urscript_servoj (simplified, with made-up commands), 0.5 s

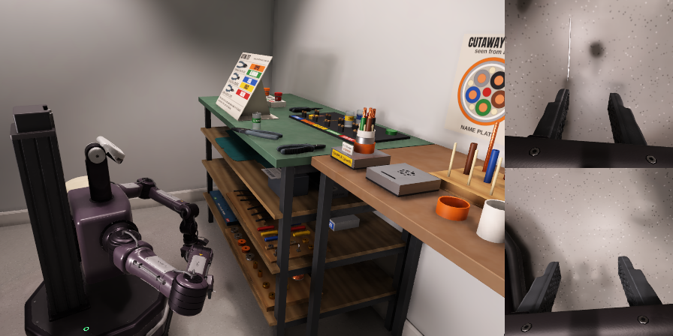R joints 86 74 -107 136 -53 -16 86, 345 -169 204, 19 31 -93, 85 -53 0, 60. L joints 71 39 -91 103 -72 -17 85, 434 106 140, 6 -12 -99, -90 -43 0, 40. Torso joints 50. Base. Camera -94 -1240 1187, 50 79 -35, 85 -53 2
right: servoj([1.4975, 1.2976, -1.8682, 2.3820, -0.9309, -0.2728, 1.5032])
right: rq_move(117)
left: servoj([1.2363, 0.6839, -1.5871, 1.8004, -1.2564, -0.3003, 1.4907])
left: rq_move(162)
set_torso([0.050])
set_base([0.000, 0.000, 0.0000])

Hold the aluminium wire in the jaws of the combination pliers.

right: servoj([1.4967, 1.2978, -1.8687, 2.3820, -0.9297, -0.2745, 1.5022])
left: servoj([1.1959, 0.3544, -1.6635, 1.2988, -1.2448, -0.2804, 1.3623])
left: rq_move(229)
set_base([0.000, 0.000, 0.0003])
